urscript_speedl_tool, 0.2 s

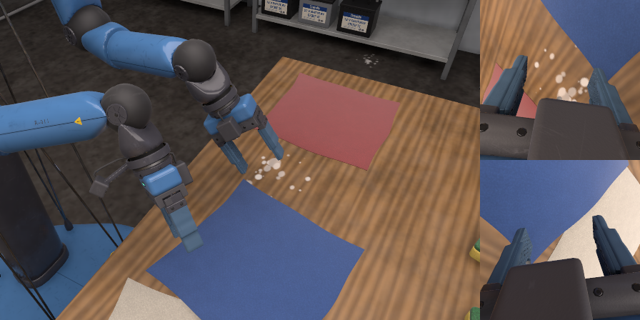R -88 579 425, 37 83 -43, 38 -55 -74, 72. L 39 578 606, 52 82 -23, -83 55 9, 72. Camera 667, 0 69 72, 100 0 0

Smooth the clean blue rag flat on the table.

speedl(in_tool([0.038, -0.045, 0.059, -0.41, 0.32, -0.78]), a=5) # right
rq_move(60) # right
speedl(in_tool([0.064, 0.037, 0.077, 0.33, 0.40, 0.97]), a=5) # left
rq_move(60) # left
